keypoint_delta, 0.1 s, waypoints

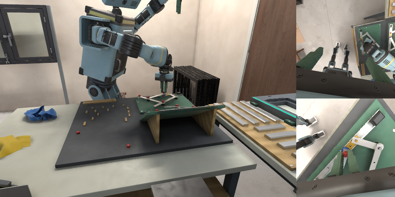R 103 378 1066, 0 100 0, 91 0 -42, 13. L 199 -111 1243, 0 100 0, -22 0 -97, 110. Base. Camera 445, 0 38 93, 100 0 0

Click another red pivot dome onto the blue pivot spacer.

R500506500510499492489500507 L500500500500501499500501499 B500500500
